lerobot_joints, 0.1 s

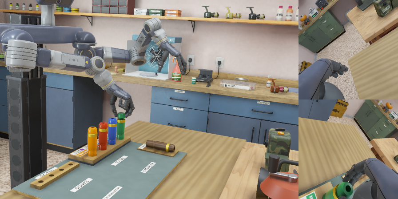R joints 34 99 -97 106 72 -49 42, 472 -18 144, 0 3 -100, 76 64 2, 26, tips 15 27 124, 24 68 125, 7 68 125, -10 43 56, -22 42 51. L joints 48 92 -55 88 63 -98 40, 560 275 314, -1 0 -100, -99 -17 1, 96, tips 15 12 123, 21 -106 124, 4 -106 125, -13 -107 122, -28 -104 102. Torso joints 533. Base. Camera 1200 -1142 511, -46 86 -22, 88 48 6
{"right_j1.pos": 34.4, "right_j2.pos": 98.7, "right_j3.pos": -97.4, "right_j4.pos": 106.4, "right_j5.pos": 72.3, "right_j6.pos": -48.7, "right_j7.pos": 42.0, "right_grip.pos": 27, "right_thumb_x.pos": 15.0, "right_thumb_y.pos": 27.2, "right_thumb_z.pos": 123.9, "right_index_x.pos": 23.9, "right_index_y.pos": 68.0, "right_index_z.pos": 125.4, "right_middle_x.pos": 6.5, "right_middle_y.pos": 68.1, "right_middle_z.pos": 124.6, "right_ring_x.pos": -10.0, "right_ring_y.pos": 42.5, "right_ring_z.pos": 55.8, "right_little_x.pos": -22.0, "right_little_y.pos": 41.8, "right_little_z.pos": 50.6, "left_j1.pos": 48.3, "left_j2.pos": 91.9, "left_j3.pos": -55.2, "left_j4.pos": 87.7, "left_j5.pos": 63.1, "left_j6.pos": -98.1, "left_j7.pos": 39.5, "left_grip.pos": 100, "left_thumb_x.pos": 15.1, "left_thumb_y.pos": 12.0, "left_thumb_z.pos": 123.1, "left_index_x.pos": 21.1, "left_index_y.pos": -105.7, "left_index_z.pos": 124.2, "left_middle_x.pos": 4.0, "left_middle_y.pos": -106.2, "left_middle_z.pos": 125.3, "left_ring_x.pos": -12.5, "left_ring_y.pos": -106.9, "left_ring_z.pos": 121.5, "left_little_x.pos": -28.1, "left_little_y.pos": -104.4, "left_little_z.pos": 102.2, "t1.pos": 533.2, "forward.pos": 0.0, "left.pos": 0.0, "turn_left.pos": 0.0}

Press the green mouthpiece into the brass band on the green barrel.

{"right_j1.pos": 34.3, "right_j2.pos": 98.0, "right_j3.pos": -98.1, "right_j4.pos": 106.4, "right_j5.pos": 71.1, "right_j6.pos": -48.3, "right_j7.pos": 42.4, "right_grip.pos": 12, "right_thumb_x.pos": 18.2, "right_thumb_y.pos": 56.5, "right_thumb_z.pos": 112.9, "right_index_x.pos": 21.5, "right_index_y.pos": 51.9, "right_index_z.pos": 120.0, "right_middle_x.pos": 6.0, "right_middle_y.pos": 53.7, "right_middle_z.pos": 119.0, "right_ring_x.pos": -10.1, "right_ring_y.pos": 42.8, "right_ring_z.pos": 55.8, "right_little_x.pos": -21.3, "right_little_y.pos": 41.0, "right_little_z.pos": 51.0, "left_j1.pos": 48.3, "left_j2.pos": 91.9, "left_j3.pos": -55.2, "left_j4.pos": 87.7, "left_j5.pos": 63.1, "left_j6.pos": -98.1, "left_j7.pos": 39.6, "left_grip.pos": 100, "left_thumb_x.pos": 15.1, "left_thumb_y.pos": 12.0, "left_thumb_z.pos": 123.1, "left_index_x.pos": 21.1, "left_index_y.pos": -105.7, "left_index_z.pos": 124.2, "left_middle_x.pos": 4.0, "left_middle_y.pos": -106.2, "left_middle_z.pos": 125.3, "left_ring_x.pos": -12.5, "left_ring_y.pos": -106.9, "left_ring_z.pos": 121.5, "left_little_x.pos": -28.1, "left_little_y.pos": -104.4, "left_little_z.pos": 102.2, "t1.pos": 533.2, "forward.pos": -0.1, "left.pos": 0.0, "turn_left.pos": 0.0}
